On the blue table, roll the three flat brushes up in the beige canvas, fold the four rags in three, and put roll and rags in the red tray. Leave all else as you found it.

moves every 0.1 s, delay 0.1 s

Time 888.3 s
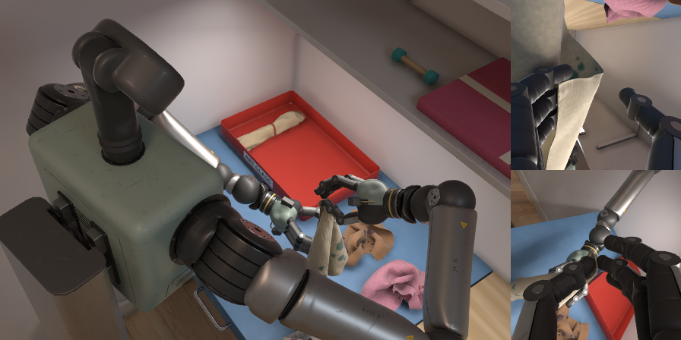C547 R543735454424547545499429571000t500490644i523518647m500507647r477518647e575710350 L548792472584517449552500585050t500535644i523467647m500467646r477467647e430730527

hold
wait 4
L498499498t500499500i500502500m500502500r500502500
L497499495t500495500i500505500m500505500r500505500
L496499494t500492500i500508500m500508500r500508500
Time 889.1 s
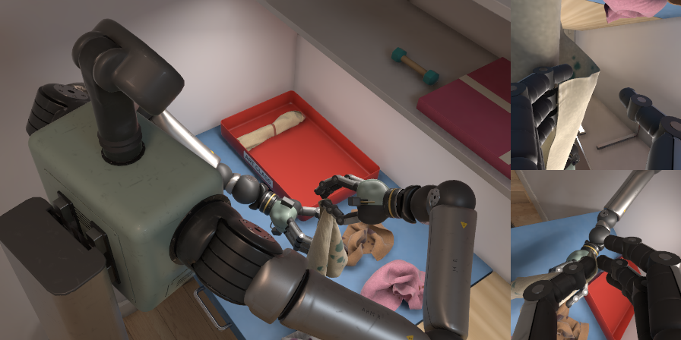C547 R543735454424547545499429571000t500490644i523518647m500507647r477518647e575710350 L547792471584517449552500585049t500534645i523468647m500468646r477468647e430730527

L496500494t500489500i500510500m500510500r500510500
L496500495t500489500i500511500m500511500r500511500
L497499495t500489500i500511500m500511500r500511500
Lt500498500i500501500m500501500r500501500
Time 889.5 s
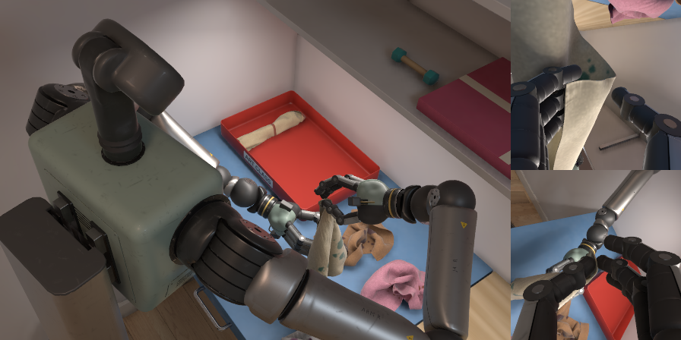C547 R543735454424547545499429571000t500490644i523518647m500507647r477518647e575710350 L546792469584517449552500585026t500523645i523480647m500479647r477480647e429731527

L498499499t500493498i500503499m500503499r500504499
Lt500498500i500503500m500503500r500503500
Lt500496500
Lt500500501i500501500m500500501r500501500
